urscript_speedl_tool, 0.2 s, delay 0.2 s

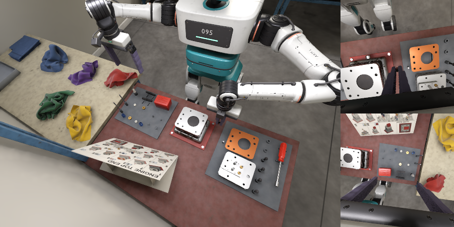R -273 507 536, 0 100 0, -88 0 48, 128. L 136 725 319, 1 100 0, 88 -1 -48, 9. Base. Camera 866, -13 88 47, 99 15 0

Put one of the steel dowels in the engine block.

speedl(in_tool([0.000, 0.000, 0.000, 0.00, 0.00, 0.00]), a=5) # right
rq_move(0) # right
speedl(in_tool([-0.023, -0.121, 0.016, 0.00, 0.00, 0.00]), a=5) # left
rq_move(255) # left
set_base([0.000, 0.000, 0.00])
